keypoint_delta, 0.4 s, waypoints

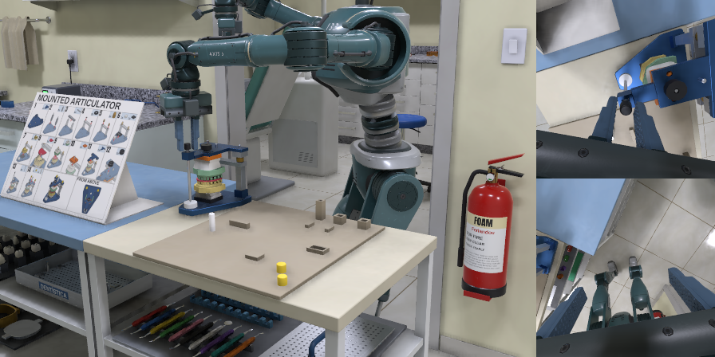R -121 141 1826, 0 100 0, -8 0 100, 110. L -194 301 1406, -2 100 4, 91 0 42, 23. Base. Camera 1332, 0 26 96, 100 2 0

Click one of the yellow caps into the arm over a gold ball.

R500500500 L501488499499500500499500500
